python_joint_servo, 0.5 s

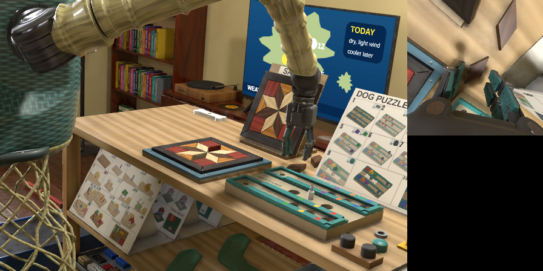R joints 119 29 31 92 -58 -50 1, 810 -249 966, 0 0 -100, 60 -80 0, 53. Torso joints 746. Base. Camera -195 -1618 1486, 43 86 -28, 90 -43 7
arm.servo_j([2.082, 0.499, 0.533, 1.609, -1.012, -0.868, 0.010])
arm.gripper.move(0.053)
torso.move(0.746)
base.move(0.000, 0.000, 0.000)

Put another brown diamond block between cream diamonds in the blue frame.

arm.servo_j([2.078, 0.497, 0.528, 1.607, -1.016, -0.860, 0.013])
